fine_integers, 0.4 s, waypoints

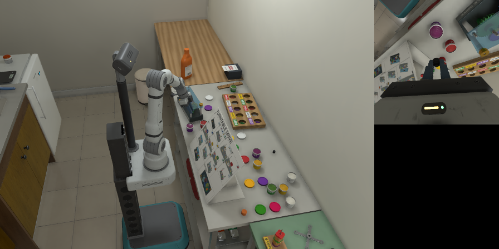R 346 289 193, 36 -20 -91, 50 87 1, 15. Base. Camera -8 -1206 1462, 16 72 -67, 98 -20 1
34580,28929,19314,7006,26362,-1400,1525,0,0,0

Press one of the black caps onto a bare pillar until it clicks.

36682,37995,18954,851,27148,-67,768,10,0,0
